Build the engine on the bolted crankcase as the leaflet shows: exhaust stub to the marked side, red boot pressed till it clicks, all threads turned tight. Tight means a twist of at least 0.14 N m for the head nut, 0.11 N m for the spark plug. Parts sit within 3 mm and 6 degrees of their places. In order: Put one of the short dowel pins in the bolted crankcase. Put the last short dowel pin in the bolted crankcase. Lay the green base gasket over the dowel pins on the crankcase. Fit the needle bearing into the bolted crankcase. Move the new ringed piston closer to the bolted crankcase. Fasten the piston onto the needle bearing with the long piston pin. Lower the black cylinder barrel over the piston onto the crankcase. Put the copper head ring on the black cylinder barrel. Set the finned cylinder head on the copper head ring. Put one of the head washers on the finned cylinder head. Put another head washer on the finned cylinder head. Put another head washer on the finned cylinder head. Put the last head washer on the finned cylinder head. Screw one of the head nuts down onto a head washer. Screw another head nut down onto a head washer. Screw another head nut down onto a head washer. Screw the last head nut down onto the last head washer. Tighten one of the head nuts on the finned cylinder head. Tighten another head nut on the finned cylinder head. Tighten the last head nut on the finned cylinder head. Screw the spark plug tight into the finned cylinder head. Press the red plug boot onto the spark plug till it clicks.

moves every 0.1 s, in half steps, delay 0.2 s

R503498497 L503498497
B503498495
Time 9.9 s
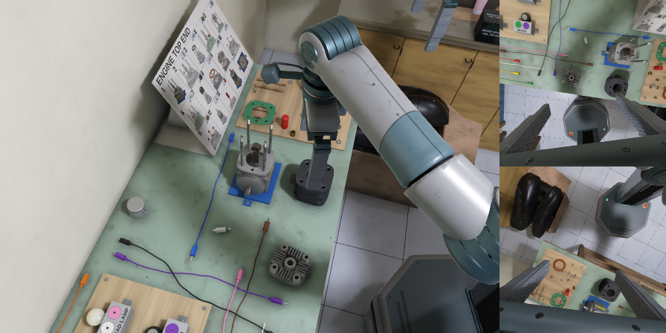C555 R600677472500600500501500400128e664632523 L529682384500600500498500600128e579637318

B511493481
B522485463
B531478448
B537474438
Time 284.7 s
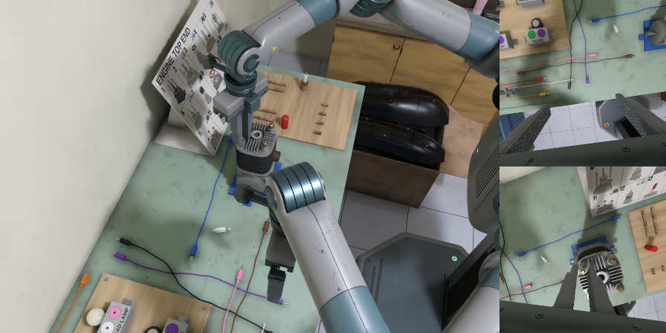C555 R495726430500600500552500586019e566655478 L516712341500600500528500596128e555669269

R503498500499504501500
R503498500499520501500e500496492
R503498500500530500500
R504498501500498500500
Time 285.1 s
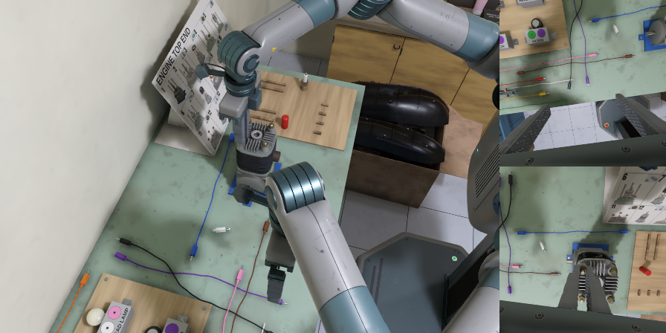C555 R495726430500600500540500592012e566655478 L516712341500600500528500596128e555669269

hold
hold
hold
hold
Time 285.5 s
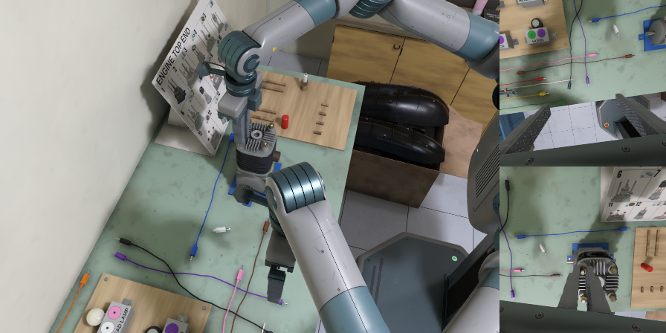C555 R495726430500600500541500591012e566654478 L516712341500600500528500596128e555669269

R503498500500506500500
R503498500500514500500
R503498500500522500500
R501498501500526500500
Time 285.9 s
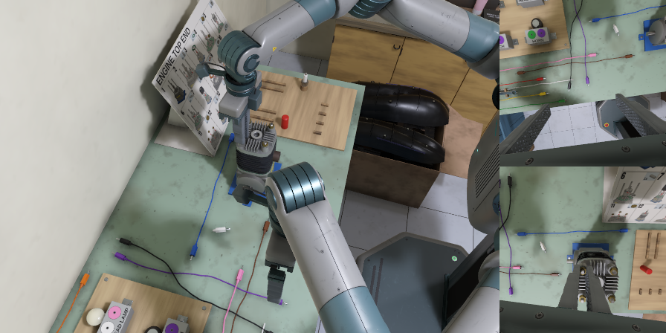C555 R495726430500600500541500591012e566654478 L516712341500600500528500596128e555669269

R501498501500528500500
R501498501500528500500
hold
hold
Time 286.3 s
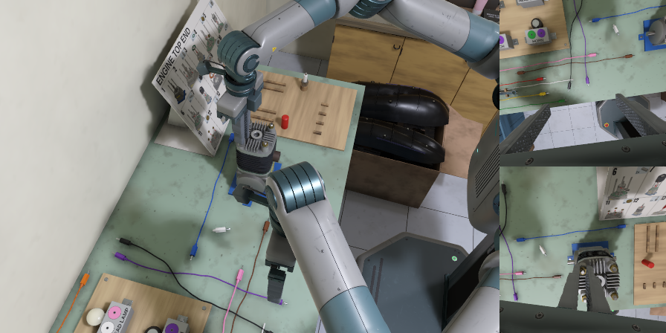C555 R495726430501600500552500585013e566654477 L516712341500600500528500596128e555669269

hold
hold
hold
R503498500499504501510
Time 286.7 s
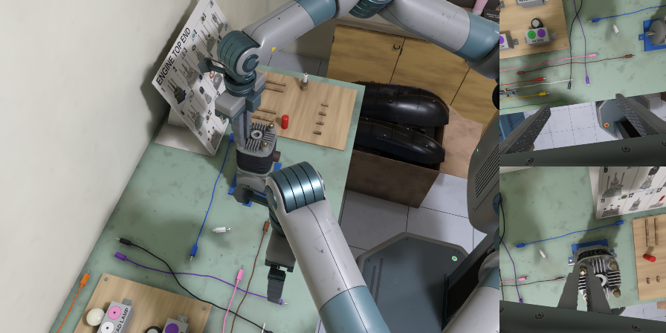C555 R495726430501600500557500582013e566653477 L516712341500600500528500596128e555669269

R503498500499504501507
hold
hold
R504490504
R504476504
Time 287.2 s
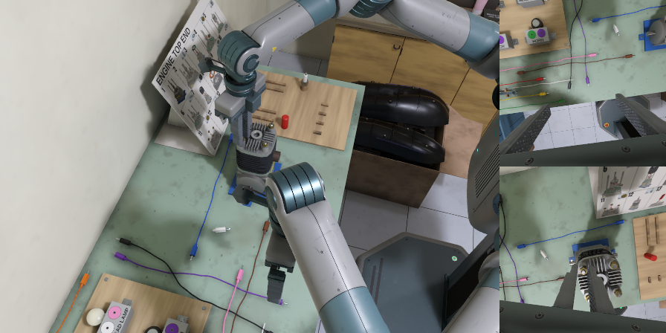C555 R495726430500600500558500581020e567653477 L516712341500600500528500596128e555669269

R510462516500496500500
R521458535500490500500
R537464568500474500500
R554476599500452500500
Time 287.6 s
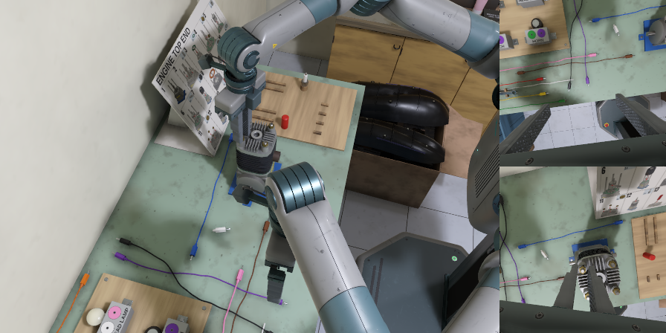C555 R495723431500600500558500582020e568651479 L516712341500600500528500596128e555669269

R566492621500430500500
R570504631500412500500
R570514631500404500500
R570522628500400500500
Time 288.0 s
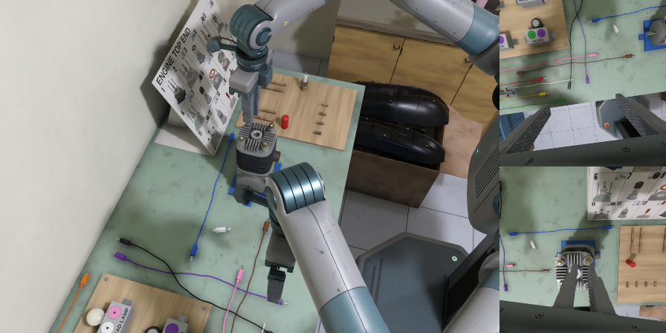C555 R504719447500600500533500595020e576649498 L516712341500600500528500596128e555669269

R570530626501400499514
R570536626501400499500
R569540624501400499500
R567544626500398500500
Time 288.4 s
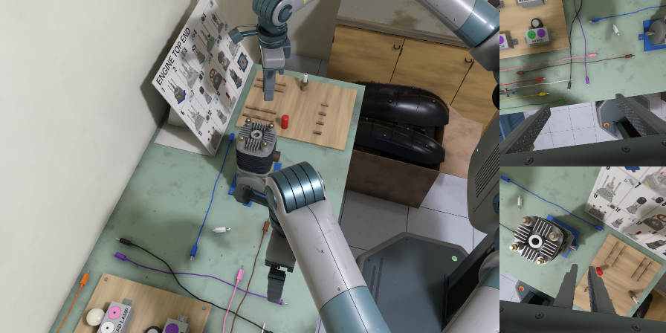C555 R515723468499600500477500597034e586654520 L516712341500600500528500596128e555669269

R566548621500398500500e573552594
R566554621500398500500e574552587
R566558618501400499500e573554577
R564562617501400499500e577556573
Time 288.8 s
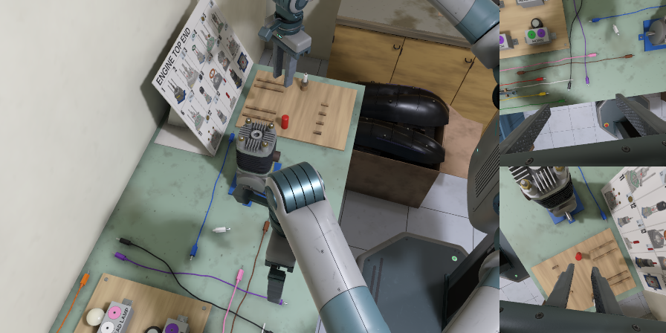C555 R525731488499600500427500569034e599662537 L516712341500600500528500596128e555669269

R563568616501400499500e575560566
R560574613500402500500e578556560
R557578604500412500500
R551578593500428500500
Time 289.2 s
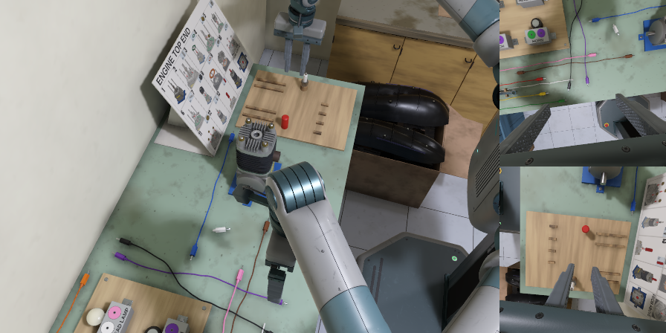C555 R535742507500600500402500518034e613672549 L516712341500600500528500596128e555669269

R540570571501450499500
R527556547501472499500
R514538525
R507520510
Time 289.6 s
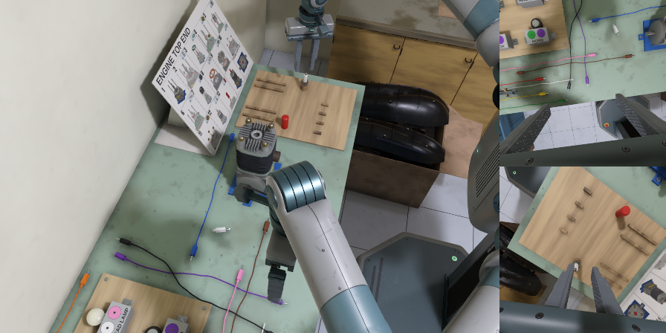C555 R543754522500600499402500479034e622679555 L516712341500600500528500596128e555669269

hold
hold
hold
hold
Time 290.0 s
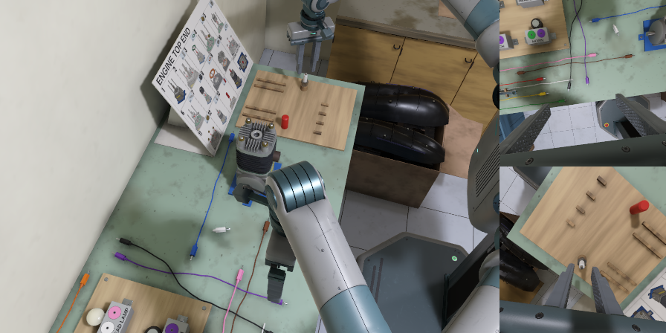C555 R544758524500600500403500476034e623681555 L516712341500600500528500596128e555669269

hold
R500498500
R499500499
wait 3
R506500497500500500494
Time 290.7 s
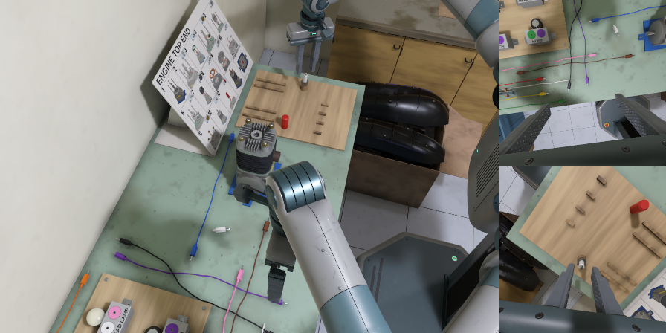C555 R544758524500600500403500476034e623681555 L516712341500600500528500596128e555669269

R510504496
R510516496
R506530497
R503544500
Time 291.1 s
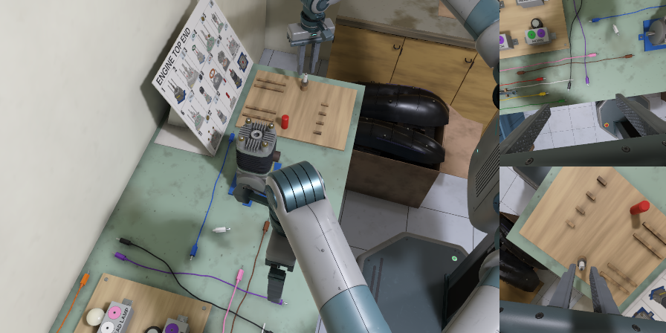C555 R545759524500600500403500476028e623681555 L516712341500600500528500596128e555669269

R503554500
R503552500
R503542500
R501524499
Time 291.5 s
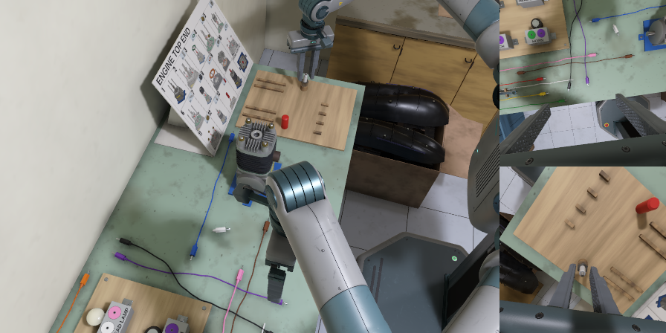C555 R545767524501600500403500476028e622685556 L516712341500600500528500596128e555669269

hold
hold
hold
R503498500501500501472
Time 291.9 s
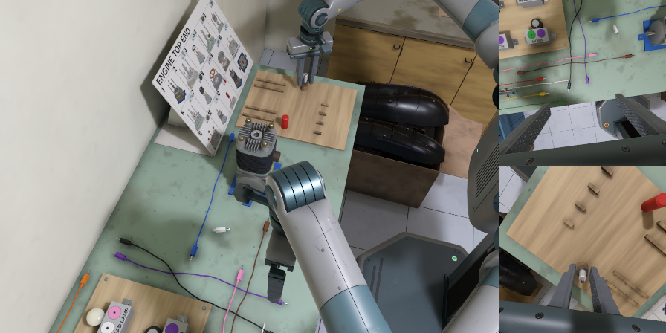C555 R545771524500600500403500476028e622686555 L516712341500600500528500596128e555669269

hold
hold
hold
hold
hold
